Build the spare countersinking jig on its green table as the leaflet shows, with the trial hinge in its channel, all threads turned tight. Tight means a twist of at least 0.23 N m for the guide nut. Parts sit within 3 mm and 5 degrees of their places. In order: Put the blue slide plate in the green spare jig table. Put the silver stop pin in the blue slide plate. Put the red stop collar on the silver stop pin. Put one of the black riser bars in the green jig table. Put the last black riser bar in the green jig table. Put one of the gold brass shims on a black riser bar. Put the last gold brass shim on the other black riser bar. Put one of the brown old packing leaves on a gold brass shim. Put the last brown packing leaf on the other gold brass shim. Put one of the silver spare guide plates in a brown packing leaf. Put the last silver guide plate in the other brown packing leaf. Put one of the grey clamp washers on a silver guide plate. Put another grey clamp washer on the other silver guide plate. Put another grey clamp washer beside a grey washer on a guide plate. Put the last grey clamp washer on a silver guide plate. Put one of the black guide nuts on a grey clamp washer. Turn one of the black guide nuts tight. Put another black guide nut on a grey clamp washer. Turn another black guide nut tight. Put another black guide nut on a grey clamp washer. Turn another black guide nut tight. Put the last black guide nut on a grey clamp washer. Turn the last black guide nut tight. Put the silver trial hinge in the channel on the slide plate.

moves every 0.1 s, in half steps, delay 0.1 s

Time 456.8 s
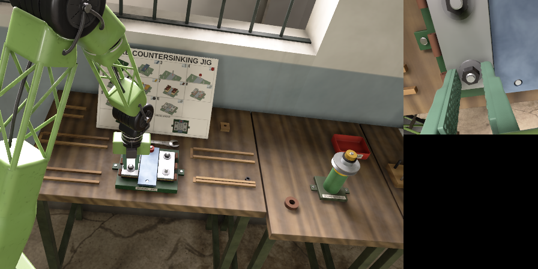C543 R476742456500600500598500518025e446577410

R500500500500418498500
R500500500500416500500
R500500500500416500500
R500500500500416500500
R500500500500416500500
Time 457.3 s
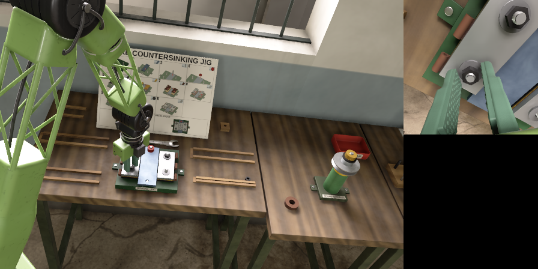C543 R476742456500600500558500581025e446577410

R500500500500416500500
R500500500500416500500
R500500500500420500500
R500500500500448500500
R500500500500480500500
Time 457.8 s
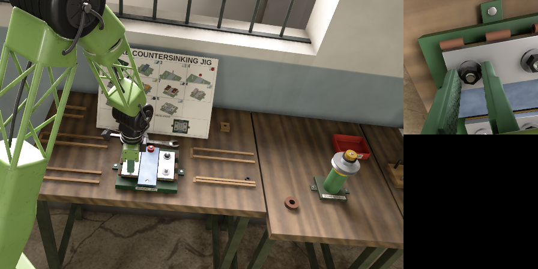C543 R476742456500600500487500599025e446577410

hold
hold
R500498500500500500475
hold
R500500500
